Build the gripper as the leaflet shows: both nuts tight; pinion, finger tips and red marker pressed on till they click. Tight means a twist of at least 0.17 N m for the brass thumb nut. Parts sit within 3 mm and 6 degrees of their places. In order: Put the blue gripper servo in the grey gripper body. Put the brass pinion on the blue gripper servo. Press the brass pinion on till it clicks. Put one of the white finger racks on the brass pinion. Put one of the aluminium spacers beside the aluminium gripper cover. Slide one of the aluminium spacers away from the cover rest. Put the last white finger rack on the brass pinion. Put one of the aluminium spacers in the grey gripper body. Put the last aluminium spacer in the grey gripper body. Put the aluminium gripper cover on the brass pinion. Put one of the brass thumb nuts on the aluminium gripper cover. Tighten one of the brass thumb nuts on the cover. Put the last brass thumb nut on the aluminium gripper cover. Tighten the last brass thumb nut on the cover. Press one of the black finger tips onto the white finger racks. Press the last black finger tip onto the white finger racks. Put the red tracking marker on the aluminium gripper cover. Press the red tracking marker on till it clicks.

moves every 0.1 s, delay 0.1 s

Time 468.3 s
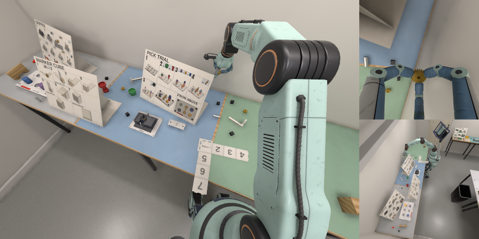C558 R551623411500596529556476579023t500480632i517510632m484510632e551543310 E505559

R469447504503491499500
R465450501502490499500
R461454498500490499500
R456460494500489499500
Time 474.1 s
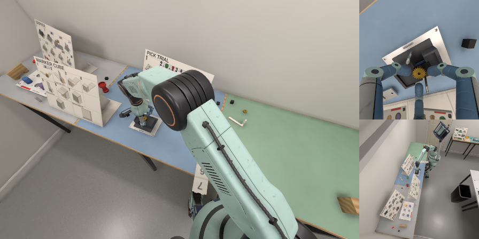C558 R447659355500600501483499599037t500473633i523513633m477513632e499554299 E505559

hold
Rt500506500i496498500m504498500
hold
Rt500505500i496497500m504498500
Rt500503500i496497500m504498500
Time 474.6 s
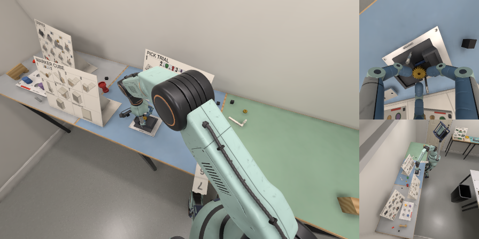C558 R447659355500600501483499599030t500477633i521512633m480512632e499554299 E505559

Rt500503500i496497500m504498500
Rt500503500i495498500m504498500
Rt500503500i495498500m504497500
Rt500504500i495498500m504497500
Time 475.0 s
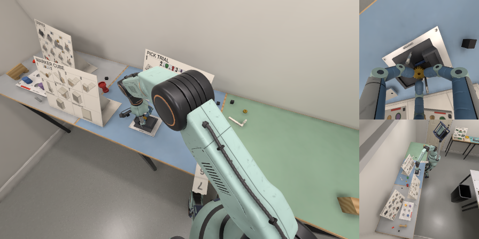C558 R447659355500600501483499599021t500481633i516509633m484509632e499554299 E505559

Rt500504500i496497500m504497500
Rt500504500i496497500m504498500
Rt500505500i496498500m504498500
Rt500505500
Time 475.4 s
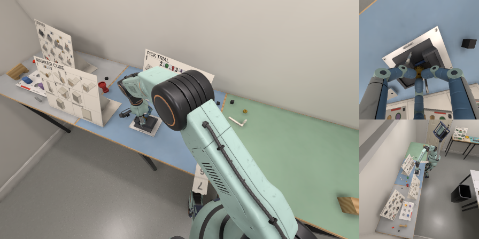C558 R447659355500600501483499599010t500486633i511506633m489506633e499554299 E505559

Rt500502499i497498498m503498498
Ri499499500m501500500
Rt500501500
R501501500499500500500m500500501
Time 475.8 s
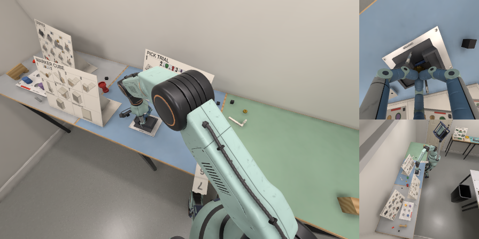C558 R447659355500600501483499599003t500490632i508504632m492505632e499554299 E505559

R501503500
R501506500
R500507500
R500508500
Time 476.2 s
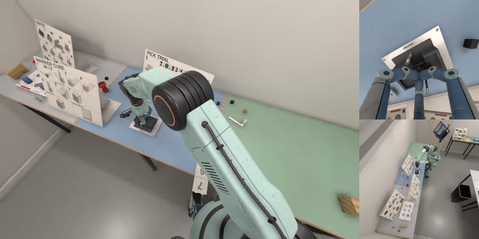C558 R448661355500600500483500599002t500491632i508504632m492505632e499555300 E505559

R500511500
R500514499t500499501i501501501
R500515499
R500515499m500501502
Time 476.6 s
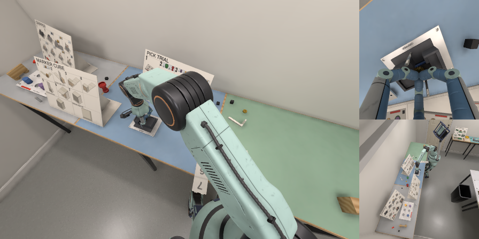C558 R447661355499600501483499599002t500491631i508504631m492504631e498555300 E505559

R500515500t500500501i499500501m501500501
Rt500502500i497498499m503498499
hold
R500513499t500501500
R500505499t500498502i500500501m500501501
R500496500t500494502i505503502m495503502
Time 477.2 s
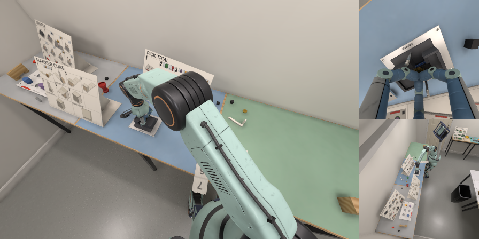C558 R447662355499600501483499599001t500491630i507504630m492504630e498555300 E505559

R500484500t500490503i509505503m492505503
R500473500i508505502m492505502
R501474500
R501481500
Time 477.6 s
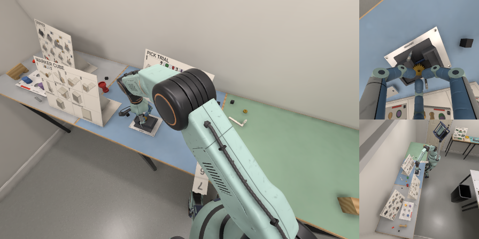C558 R448655355500600500483500599017t500483633i514508632m486508632e500552299 E505559

R500490501500500501500
hold
hold
hold
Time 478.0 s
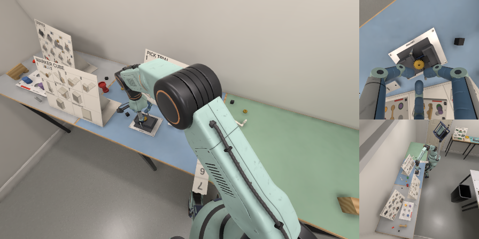C558 R448650355499600500483500599021t500481633i516509633m484509633e501549298 E505559

Rt500497502i503502502m498501502
Rt500484511i514508511m486508511
Rt500462516i534519517m466519517
Rt500452512i546527512m453527512
Rt500459503i541524502m459524502
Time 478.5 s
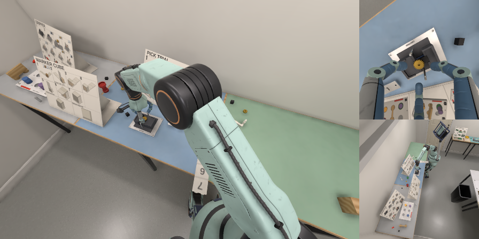C558 R448650355499600500483500599073t500455648i538522648m462522648e501549298 E505559

Rt500472497i524514497m476514497
Rt500486497
hold
hold
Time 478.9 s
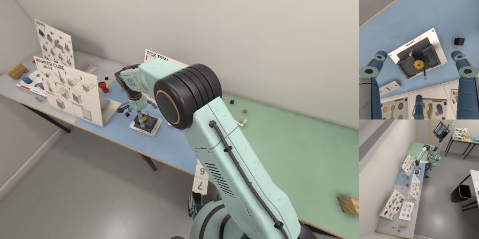C558 R448650355499600500483500599142t500419647i570541647m430541647e501549298 E505559

R502488500501501500500t500513500i490494499m510494499
R507475499502502501500i490494500m510494500
R522468499507504506500t500511499i491495499m509495499
R537469499513505510500t500506499i491495499m509495499
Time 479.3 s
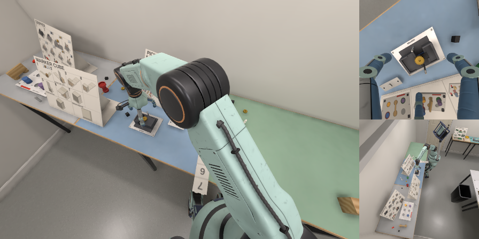C558 R450643355497600503485497599125t500430647i561535647m439535647e503545296 E505559

R545474497518506513500t500505500i490495500m510495500
R548481496519507513500t500505500i490494500m510494500
R553486497518508512500t500506500i489494500m511494500
R557488498516509509500t500507500i490494500m510494500
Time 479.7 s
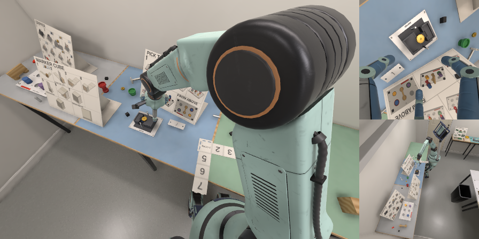C558 R469633355480593530498469595103t500437646i550529647m450529647e521523284 E505559

R560490497509511505500t500508500i490494500m510494500
R559492497502511501500t500508500i490494500m510494500
R559494500499511499500t500509500i490494500m510494500
R560496500498512498500t500509500i490494500m510494500
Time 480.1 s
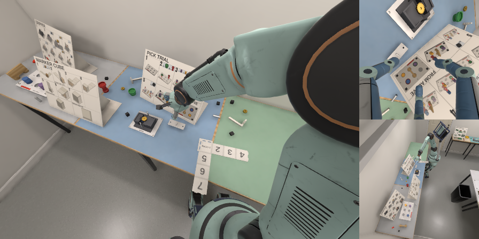C558 R495629354480588544515459590078t500447646i538522647m462522647e536513274 E505559

R561497500498513498500t500511500i490494500m510494500
R561498500498513498500t500512500i489494500m510494500
R561500500498513498500t500512500i490494500m510494500
R562502500498513498500t500512500i495497500m505497500
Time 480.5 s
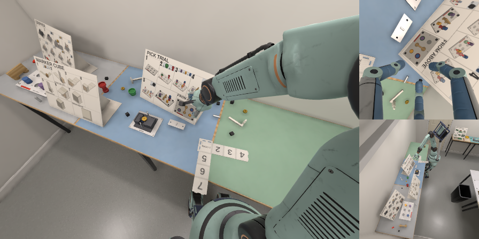C558 R521628353489589545531460586051t500460647i526515647m474515647e544509269 E505559

R562504500498513498500t500512500i496498500m504498500
R561505500498512498500t500501500i497499499m502499499
R561507500497512498500t500503499i493496498m508496498
R562510500496512498500t500501500i499499500m501499500
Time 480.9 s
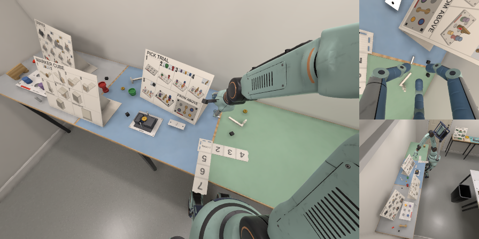C558 R548629353499590544546462580036t500470647i520512646m479512646e550509267 E505559

R561512501490511498500t500506499i496497499m504498499
R561514502484511500500t500503501i503501501m497501501
R558519502479510502500t500501500i501500500m499500500
R554524502477508503500t500502501i503502501m497502501
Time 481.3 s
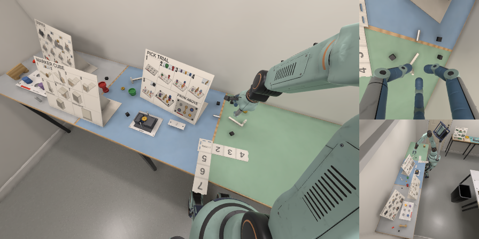C558 R574635352505596527559475577029t500474646i518510646m481511646e556512274 E505559

R546531502480507504500
R536536502485506503500
R520533500492504502500
R507527500
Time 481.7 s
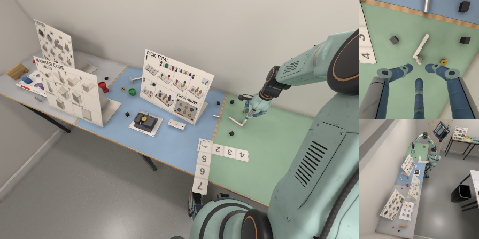C558 R592648352500600501567499575031t500476647i520512647m479512647e567525291 E505559

R501515500
R500505500500500499500
hold
hold
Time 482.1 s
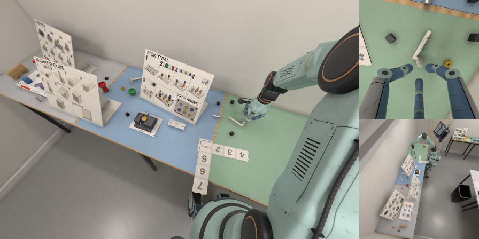C558 R593654352500600500567500574031t500476647i520512647m479512647e570529296 E505559

hold
R499509499500501500500
R498517499
R499520499
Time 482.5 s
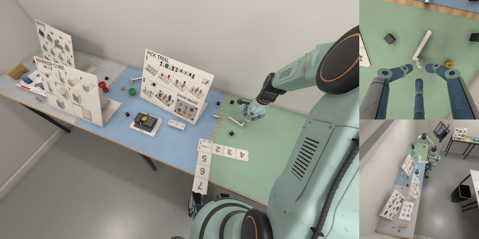C558 R592656352501600500568500574031t500476647i520512647m479512647e570530296 E505559

R500519500
R500518499
R500515500
R500509500
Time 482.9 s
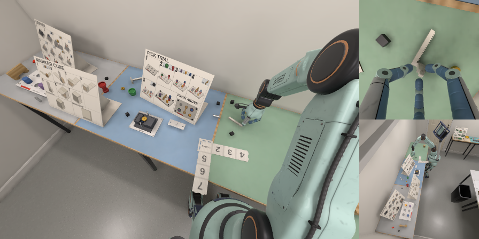C558 R592664352500600500568500573031t500476647i520512647m479512647e571535300 E505559

hold
hold
hold
Rt500506500i491495500m510494500
hold
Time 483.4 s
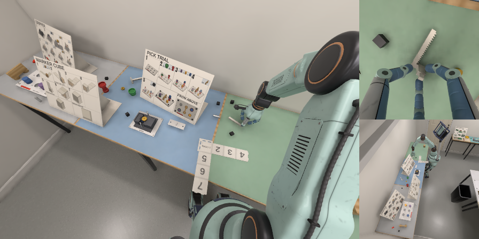C558 R592666352501600500568500573031t500476647i520512647m479512647e572536301 E505559

Rt500506500i495497500m505497500
Rt500506499i496498499m504498499
Rt500504498i495497498m504497498
Rt500503500i498499500m502499500
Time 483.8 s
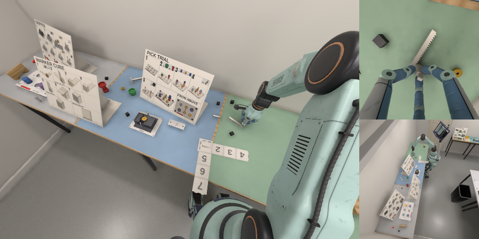C558 R592666352501600500568500573015t500484647i513508647m487508647e572536301 E505559

Rt500502499i496498498m504498498
Rt500506498i492496496m508496496
hold
hold
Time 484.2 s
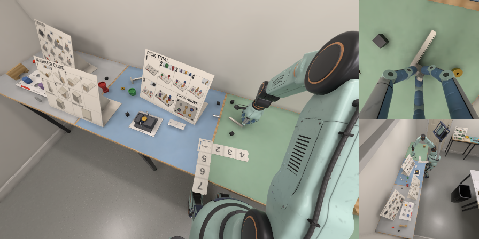C558 R592666352501600500568500573011t500486646i512507646m488506646e572536301 E505559

R499487500
R496473500502500500500
R488460500506499498500
R478452500511498496500
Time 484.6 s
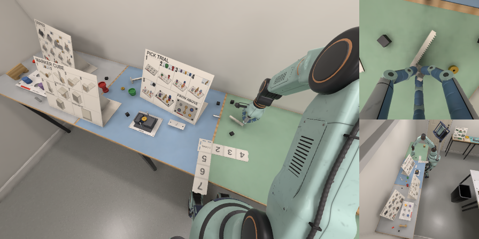C558 R592660352501600501568499573010t500487646i512506646m488506646e570532298 E505559

R467452500518497495500
R459457500522496495500
R453462500521495497500
R448466501518495500500
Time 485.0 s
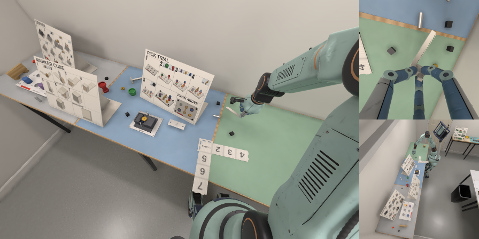C558 R579640353507596526564476573010t500487646i511506646m489506646e559516281 E505559

R445472502512495502500
R443476502507494503500
R441480502504494504500
R439484501503494505500
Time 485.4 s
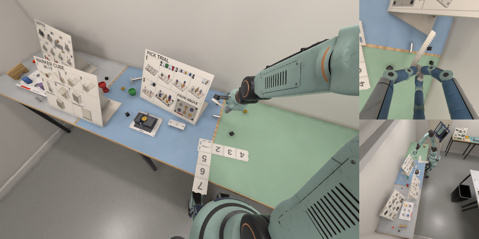C558 R555627354503589545558462572010t500487646i511506646m489506646e551508266 E505559

R437488500502493506500
R437492500502493506500
R436496500501493505500
R436499500500493505500
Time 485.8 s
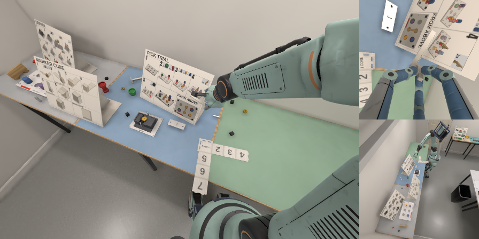C558 R529621354493587549554463575010t500487646i511506646m489506646e547507263 E505559

R436503499499493505500
R437507498498493505500
R437512497497494504500
R438515497495494502500
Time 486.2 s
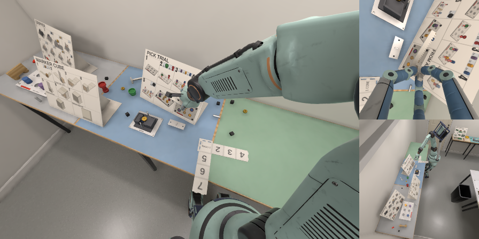C558 R501622354482587547549467581010t500487646i511506646m489506646e541509267 E505559

R441518498488495498500
R444521498482495494500
R448524498478495490500
R454526498478496488500
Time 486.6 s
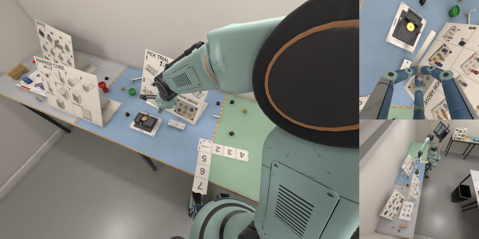C558 R476629352483594531542479588010t500487646i511506646m489506646e528517278 E505559

R459533498481497489500m508497496
R466538498485498491500
R480535499491499494500
R493528500497499498500
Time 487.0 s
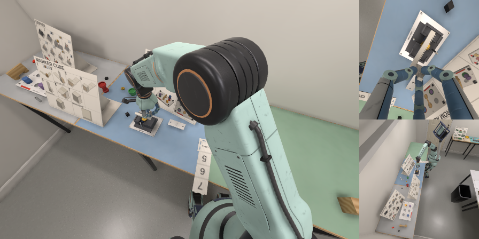C558 R459643350498600502536499593010t500487646i512506646m489506646e509536293 E505559

R500515499
R501504500
R500500500
hold
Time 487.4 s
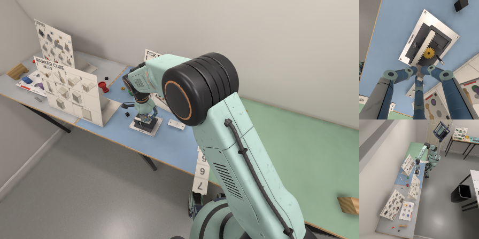C558 R457650350500600499535501594010t500487646i512506646m489506646e505542296 E505559

hold
hold
Ri492497496
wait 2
R500501500500501501500
R500503501499502502500
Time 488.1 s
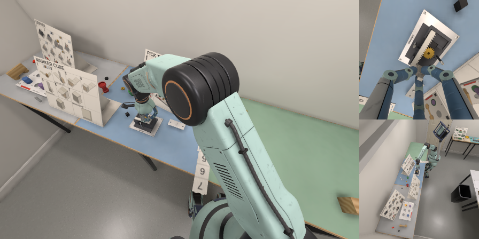C558 R457650350500600499535501594010t500487646i512506646m489506646e506542296 E505559

R501504501
R500504500
R500504499
R500505500
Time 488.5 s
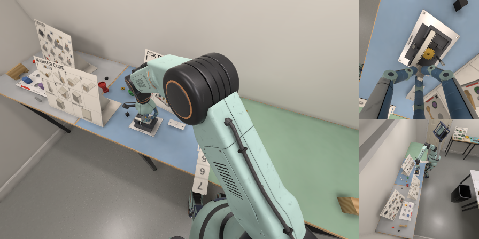C558 R457652350498600499537502593010t500487646i511506646m489506646e506543296 E505559

R500506500
R500507500
R500505500
hold
